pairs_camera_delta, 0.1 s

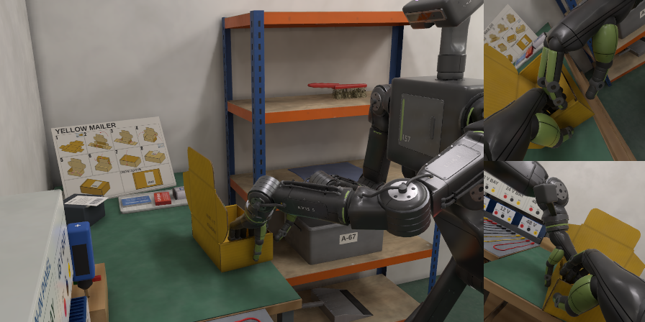R 77 189 1128, -42 88 -23, -76 -48 -44, 32, tips 15 24 124, 21 73 126, 4 70 125, -12 70 122, -27 72 109. L 30 239 1110, 3 97 24, 41 21 -89, 9, tips 15 -35 125, 21 -59 126, 4 -60 125, -12 -60 121, -27 -62 109. Base. Camera 556, -3 -96 -27

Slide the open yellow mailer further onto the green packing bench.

R: position x=+0 y=+13 z=+4 rotation rx=+1.4 ry=+0.5 rz=-1.6 grip=-16 thumb thumb_x=+0 thumb_y=+0 thumb_z=+0 index index_x=-1 index_y=-14 index_z=-3 middle middle_x=+0 middle_y=+0 middle_z=+0 ring ring_x=+0 ring_y=-1 ring_z=+0 little little_x=+0 little_y=+0 little_z=+0 | L: position x=-1 y=+1 z=+0 rotation rx=+0.0 ry=+0.0 rz=-0.1 grip=-7 thumb thumb_x=+0 thumb_y=-3 thumb_z=+0 index index_x=+0 index_y=+2 index_z=+0 middle middle_x=+0 middle_y=+5 middle_z=+0 ring ring_x=+0 ring_y=+4 ring_z=+0 little little_x=+0 little_y=+4 little_z=+0 | base forward=+0 left=+0 turn_left=+0.0
